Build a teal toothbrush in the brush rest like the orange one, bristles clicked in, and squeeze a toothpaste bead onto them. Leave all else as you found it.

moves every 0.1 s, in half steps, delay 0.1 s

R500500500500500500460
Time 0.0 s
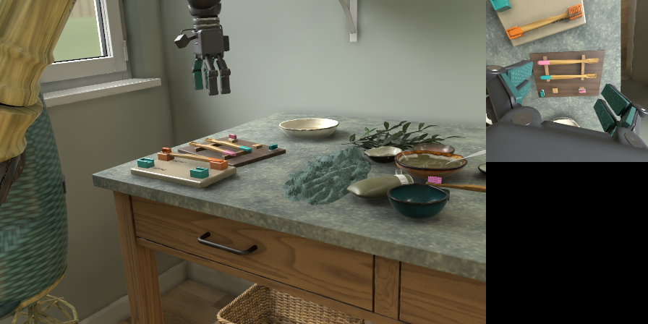C516 R478541547500600500464500593112e457442437

R504498501500494500460
R513496503500484500460
R522494506500476500460
R527492508500470500465
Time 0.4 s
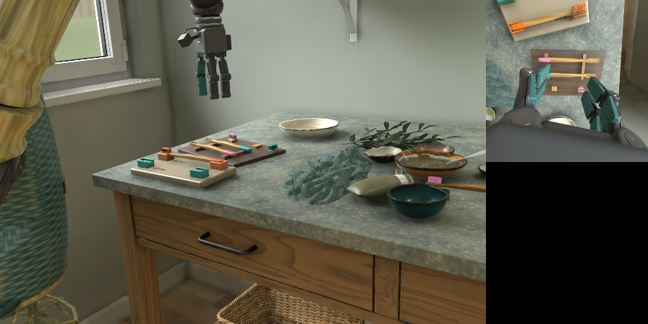C516 R480540548500600500457500590064e459443437

R529492509500466500500
R529492509500466500500e538528496
R525492508500470500500
R519496506500478500500
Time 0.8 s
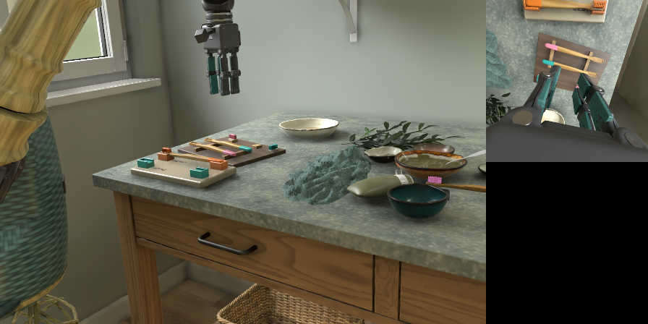C516 R486538550500600500435500576034e466448436

R510496504500474500500
R502498501501462498500
R500500500501442498500e533530487
R500500500500420500500
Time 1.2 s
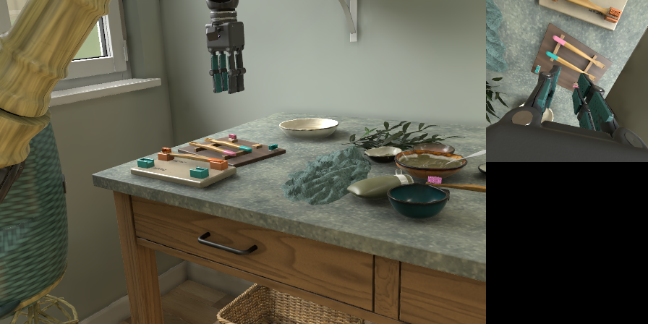C516 R489538550500600500418500557034e471451435

R502502501500408500500e550548485
R500502500500404500500
R498500499500404500500e546550490
R499500502500404500500
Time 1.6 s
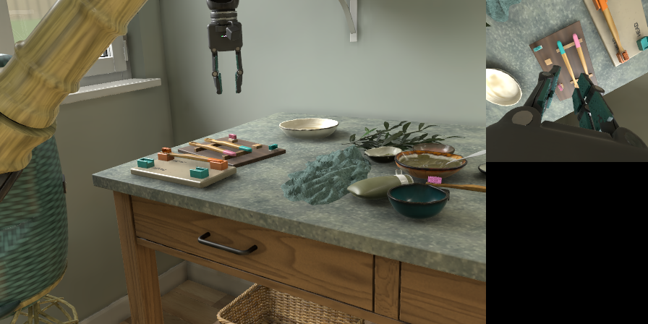C516 R489538550500600500401500489034e481461432

R499502502500418500500e534542495
R500500500500438500500
R500498500500462500500
R497498500500484500500
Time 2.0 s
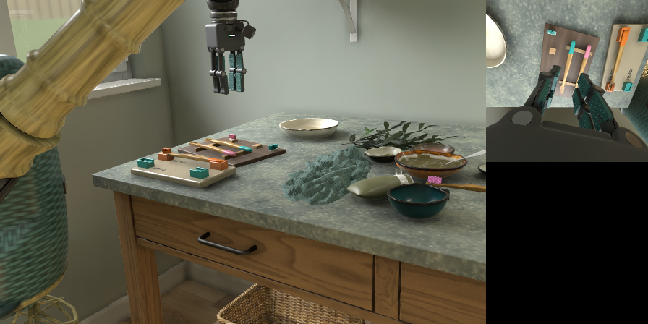C516 R489538550500600500422500438034e489470431

hold
hold
hold
R500506500
R500516500e503520500
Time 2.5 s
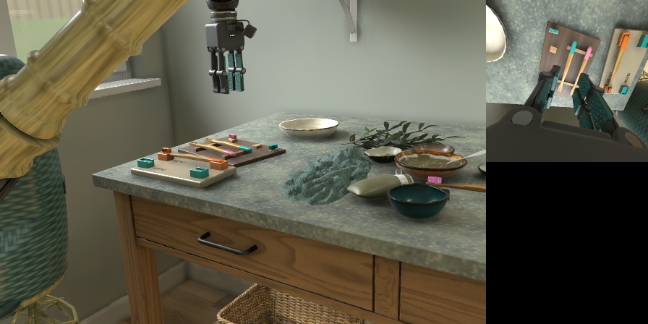C516 R488538550500600500424500435034e489471431

R500532500e503536500
R502544501e502542501
R499548502e502542501
R499546502e502542501
